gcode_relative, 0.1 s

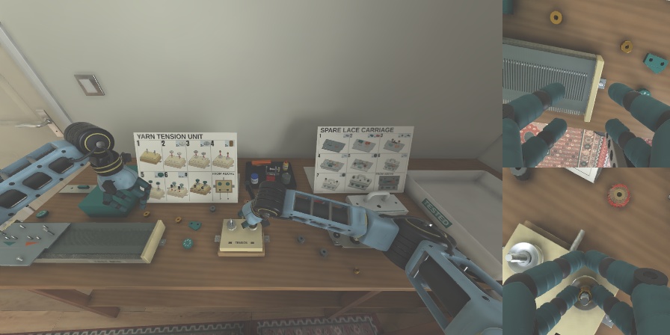R 477 3 86, 38 22 -90, 49 -87 0, 0, tips 19 -8 130, 19 5 130, -19 11 132, -19 -14 132. L 464 360 183, 0 0 -100, 17 -99 0, 36, tips 19 26 131, 19 -26 131, -19 -26 131, -19 26 131. Base. Head 0 40. Camera 139 1 597, 76 0 -65, 0 -100 0

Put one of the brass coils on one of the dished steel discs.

T1 M100 (thumb) 0.0 -1.4 -0.2
T1 M100 (index) 0.0 2.6 0.5
T1 M100 (middle) 0.0 2.2 1.0
T1 M100 (ring) 0.0 -1.6 0.1
T2 G91 G1 X0.0 Y0.0 Z0.0 A0.0 B0.0 C0.0 S36.1
